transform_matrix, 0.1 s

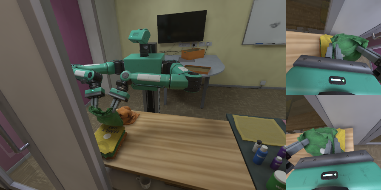R 642 -155 1031, 70 26 -67, 19 -97 -17, 8. L 645 -37 1034, 70 -24 -67, -17 -97 17, 8. Base. Camera 1184 332 1458, -83 -28 -48, -28 96 -7
right matrix: 0.693 0.186 0.697 0.642 0.003 -0.967 0.255 -0.155 0.721 -0.175 -0.670 1.031; gripper: 0.008
left matrix: 0.687 -0.175 0.705 0.645 0.001 -0.970 -0.242 -0.037 0.726 0.167 -0.667 1.034; gripper: 0.008
base: 0.000 0.000 0.000

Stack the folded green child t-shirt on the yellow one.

right matrix: 0.696 0.186 0.694 0.645 0.008 -0.968 0.252 -0.160 0.718 -0.169 -0.675 1.022; gripper: 0.007
left matrix: 0.691 -0.174 0.701 0.648 0.002 -0.970 -0.243 -0.040 0.722 0.170 -0.670 1.026; gripper: 0.007
